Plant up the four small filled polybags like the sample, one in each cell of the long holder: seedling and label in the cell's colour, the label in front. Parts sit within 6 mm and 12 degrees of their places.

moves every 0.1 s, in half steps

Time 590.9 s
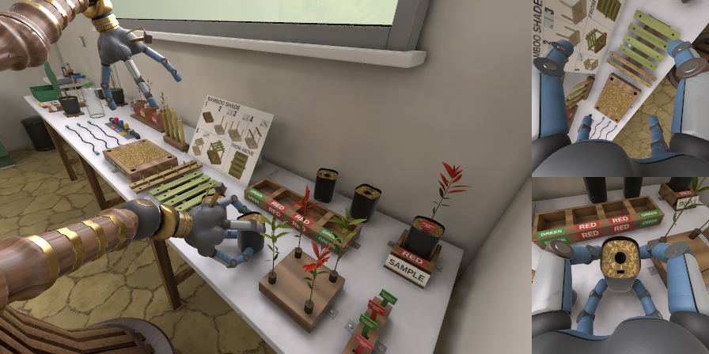C532 R490622379575552541504559419079t500449677i550500677m499548677r452499677e423530262 L404548461524595522550508414195t500610679i610500679m500390679r390500679e382514347

R496510499
hold
hold
R498498499
hold
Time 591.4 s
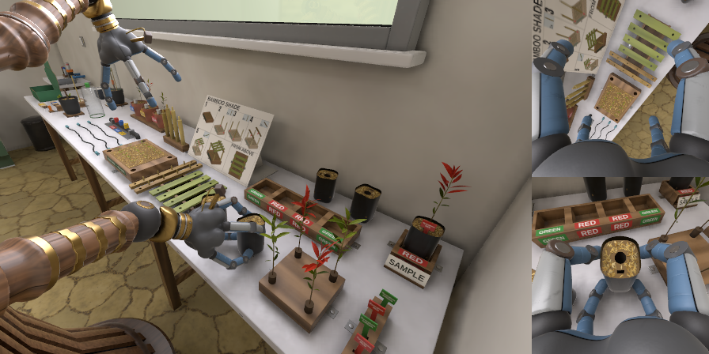C532 R490623379574552541504559419079t500449677i551500677m500547677r452499677e422530263 L404548461524595522550508414195t500610679i610500679m500390679r390500679e382514347

hold
R497498500
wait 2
Rt500504499i496497499m498497499r504501499
Rt500500499i499500500m500499500r501500500
Rt500499500i501500500m500501500r499500500
Rt500499500i501499500m500502500r498500500
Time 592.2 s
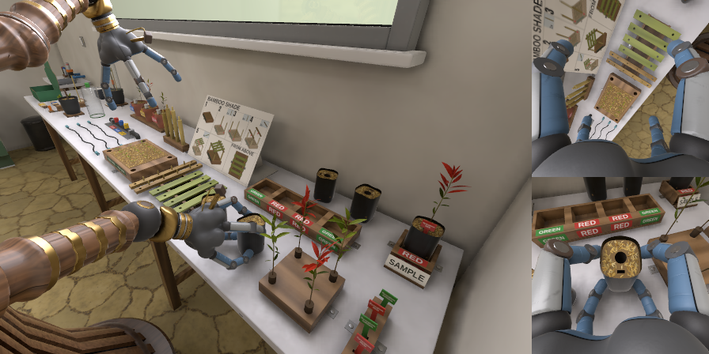C532 R490623379574552541504559419083t500447677i552502677m501549677r451498677e422530263 L404548461524595522550508414195t500610679i610500679m500390679r390500679e382514347

Rt500498500i502499500m499502500r498501500
Rt500498500i502498500m499503500r497501500
Rt500490501i510498501m499511501r489501501
Rt500482501i518498501m500517501r483501501
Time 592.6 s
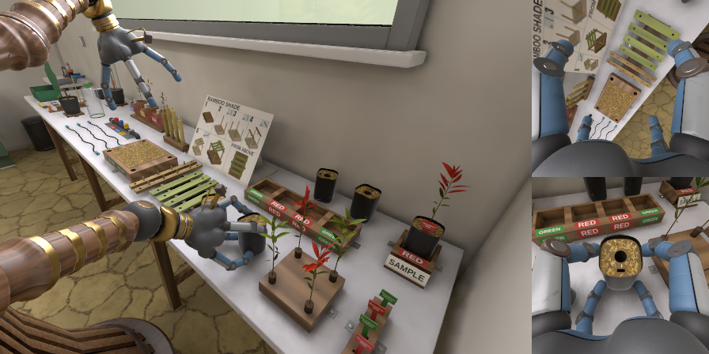C532 R490623379574553541504559419097t500440678i559500678m500556678r444499678e423530263 L404548461524595522550508414195t500610679i610500679m500390679r390500679e382514347

Rt500482500i519498500m500516501r485501501
Rt500493500i509500500r490501501
Rt500501500i501500500
hold
Rm500501500
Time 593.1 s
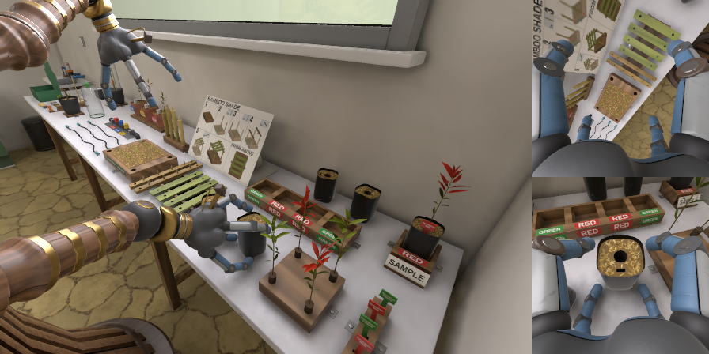C532 R490623379574552541504559419120t500430678i570500678m500569678r431500679e422530263 L404548461524595522550508414195t500610679i610500679m500390679r390500679e382514347

hold
hold
R483488492t500495500i505500500m500507500r494500500
R468478483r493500500
R455468476
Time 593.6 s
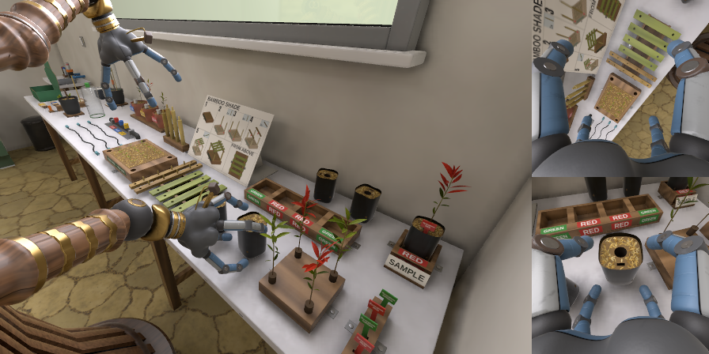C532 R486620376574553541503559419129t500426678i574500679m500574678r426500679e422529260 L404548461524595522550508414195t500610679i610500679m500390679r390500679e382514347

R448464473500502500500
R451466475503504502500
R460472480507508508500
R475478486515514514500
